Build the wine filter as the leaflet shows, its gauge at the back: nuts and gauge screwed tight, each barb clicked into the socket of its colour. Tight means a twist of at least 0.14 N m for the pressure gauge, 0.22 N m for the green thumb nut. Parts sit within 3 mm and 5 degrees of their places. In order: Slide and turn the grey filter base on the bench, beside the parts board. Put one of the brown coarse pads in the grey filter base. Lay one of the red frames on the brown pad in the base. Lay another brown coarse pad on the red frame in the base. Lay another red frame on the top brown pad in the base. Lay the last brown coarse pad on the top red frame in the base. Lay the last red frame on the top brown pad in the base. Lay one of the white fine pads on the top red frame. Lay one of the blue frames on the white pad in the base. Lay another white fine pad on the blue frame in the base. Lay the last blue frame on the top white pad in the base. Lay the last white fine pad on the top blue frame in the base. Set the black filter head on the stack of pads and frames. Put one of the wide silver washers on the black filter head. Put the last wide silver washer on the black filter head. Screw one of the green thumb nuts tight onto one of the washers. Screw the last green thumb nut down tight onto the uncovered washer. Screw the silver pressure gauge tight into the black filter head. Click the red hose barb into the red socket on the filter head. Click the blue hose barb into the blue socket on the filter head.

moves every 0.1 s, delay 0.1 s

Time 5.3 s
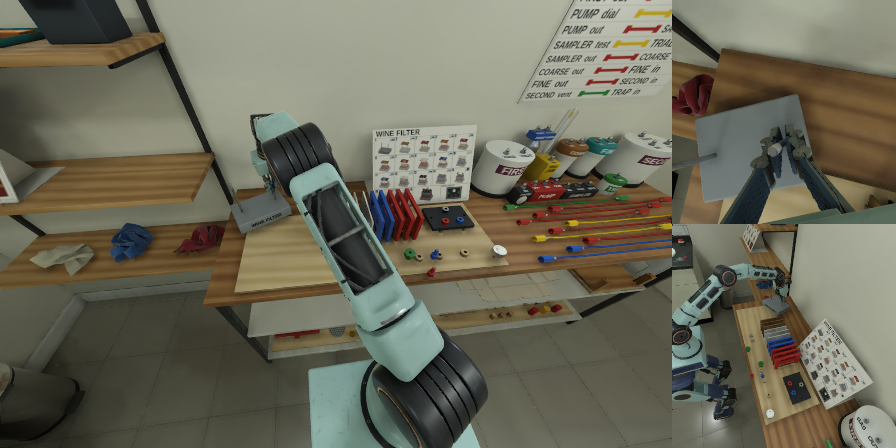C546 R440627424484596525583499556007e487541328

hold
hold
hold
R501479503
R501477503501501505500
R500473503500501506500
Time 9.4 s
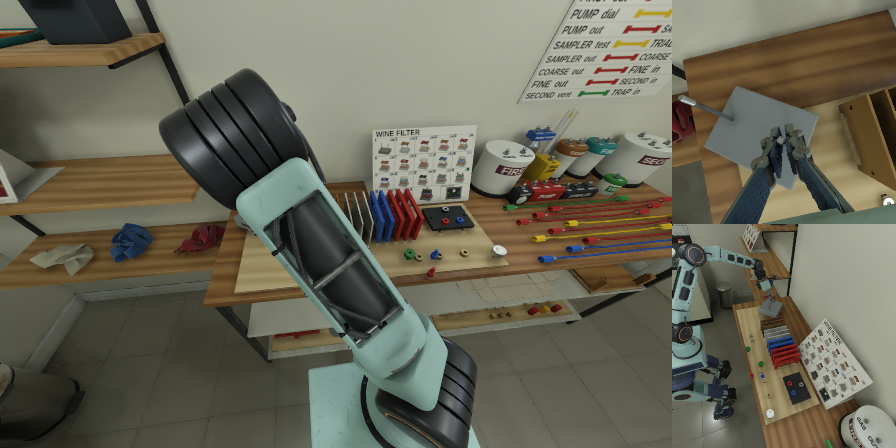C546 R449614397507593535599490508007e481518297

R506491494
hold
hold
R505491497500500498500
hold
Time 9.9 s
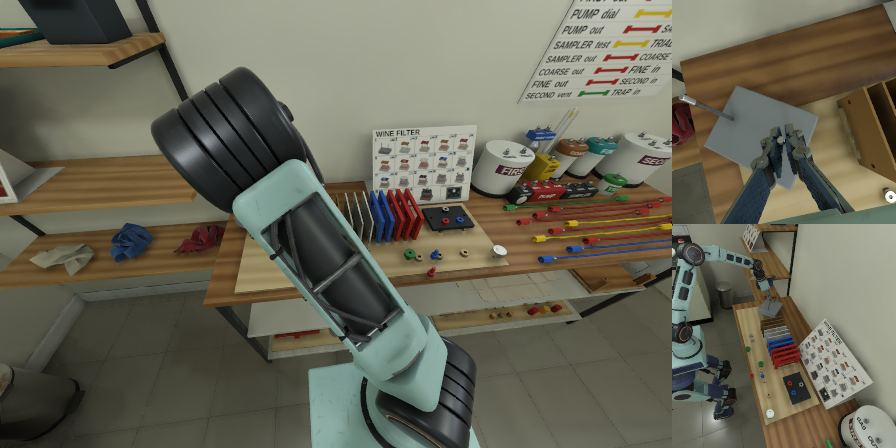C546 R449614396507593535599490506007e481518296

hold
R506492496501499499500
R506493495503499500500
R506494494504499501500
R506494493504498501500
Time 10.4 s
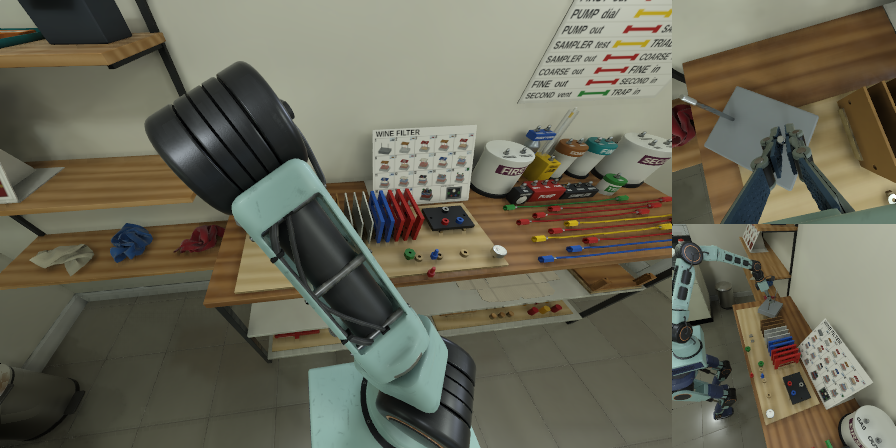C546 R450615395504592539600492506007e482516294

R506495493505498501500
R505495492505498501500
R505496493504498501500
R505496494503499501500
R505497494503499500500
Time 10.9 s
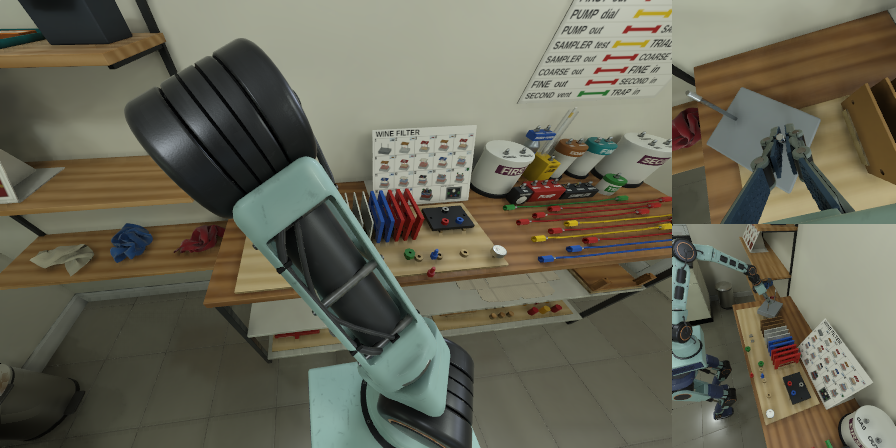C546 R451616393499589546600497509007e484512290

R505498494502499500500
R505498495502499500500
R504504498501499499529
hold
hold
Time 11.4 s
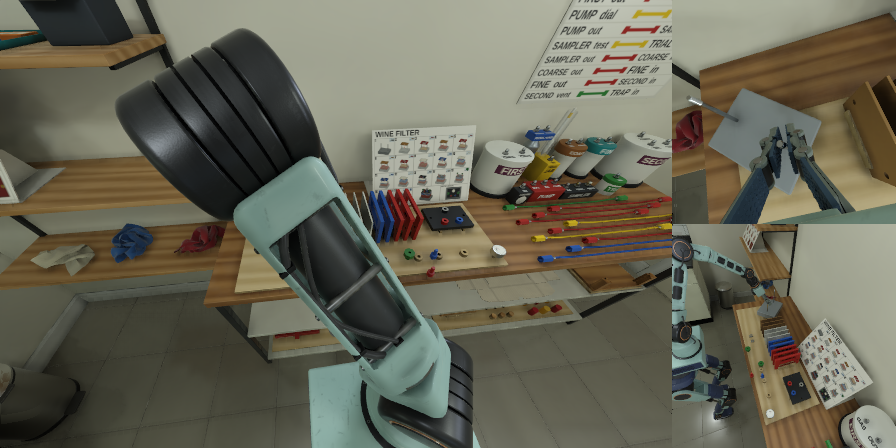C546 R452617393497587550600498510019e484512289

R501504498499500499500
hold
hold
R501501499
hold
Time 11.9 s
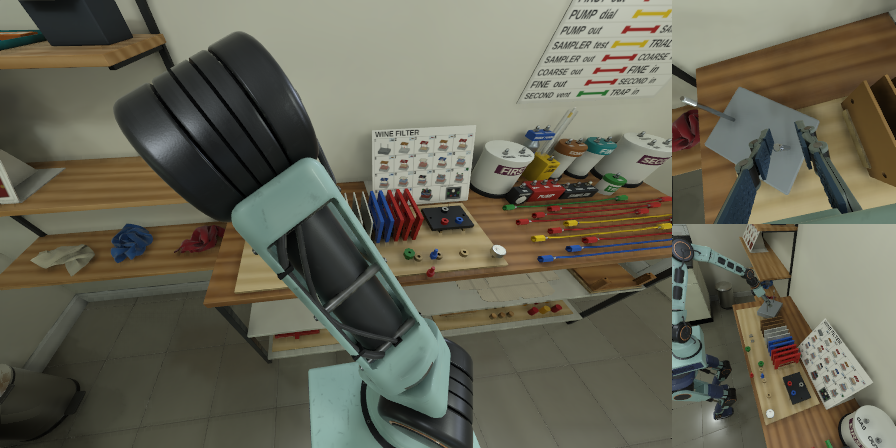C546 R452618392497587549599497510036e484512289

hold
hold
R500499496
R501498492
R501495486
R502493482
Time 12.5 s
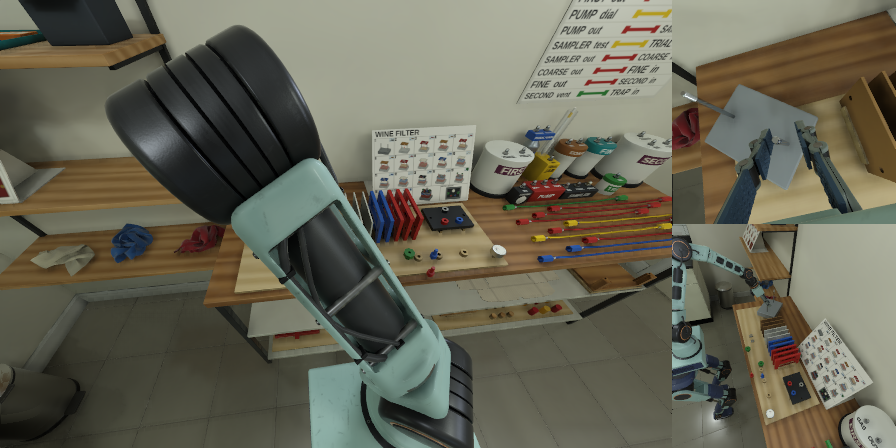C546 R452617389497587549600498510036e485510286

R501483483
R501473487e511490481
R497463494499499499500
R491458502498498499500
R481465513496498499500
